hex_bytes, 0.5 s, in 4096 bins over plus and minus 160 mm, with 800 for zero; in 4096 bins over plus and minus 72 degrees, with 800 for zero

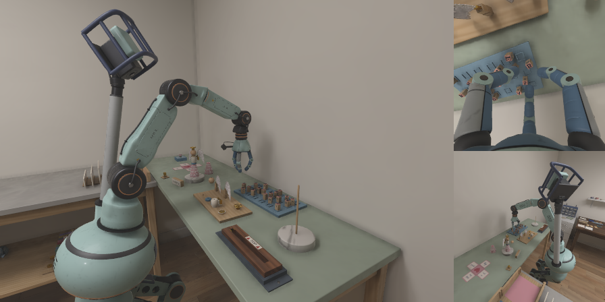R 66 335 1106, 0 100 -1, 30 1 95, 34, tips 0 -28 147, 20 12 147, -20 12 147. Base. Camera 458, 0 22 98, 100 2 0

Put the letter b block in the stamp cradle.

7CF8158B28007FF7F1F8C8008037F67CE7DE7F18327DE7F1800800800
